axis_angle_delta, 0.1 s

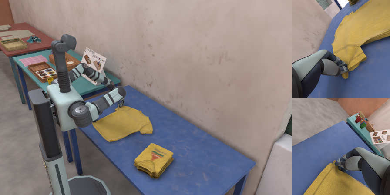R 270 179 13, -11 -3 -99, -4 100 -3, 0, tips 11 46 102, 18 40 105, 3 40 104, -11 38 102. L 554 264 14, -7 -11 -99, -56 82 -5, 0, tips 13 -32 105, 18 -42 106, 4 -42 105, -10 -38 102. Base. Camera -253 -1327 1151, 48 71 -51, 83 -55 2

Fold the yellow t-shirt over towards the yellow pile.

right position: 0.0 -0.2 -0.1; rotation: -0.66 0.73 -0.19 0.1; thumb: 0.7 3.2 -2.3; index: -0.3 -2.2 -1.3; middle: 0.1 -1.1 -0.7; ring: 0.0 0.1 0.0
left position: -0.1 0.0 -0.3; rotation: 0.13 0.98 0.11 0.3; thumb: 0.7 -4.3 -2.9; index: -0.3 2.5 -1.5; middle: 0.0 1.2 -0.7; ring: 0.0 0.0 0.0
base: 0.0 0.0 0.0
